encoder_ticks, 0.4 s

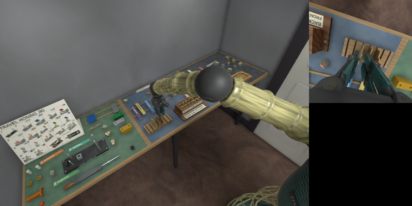R joints 122 -6 -38 88 45 -52 -4, 799 -473 116, 0 0 -100, 72 70 0, 16. Torso joints 640. Base. Camera 590 233 954, 23 -67 -71, -97 -21 -11
3439,1976,1618,3048,2562,1453,2005,16,640,0,0,2048

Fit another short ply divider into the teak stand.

3439,1979,1621,3048,2564,1457,2003,16,640,0,0,2048
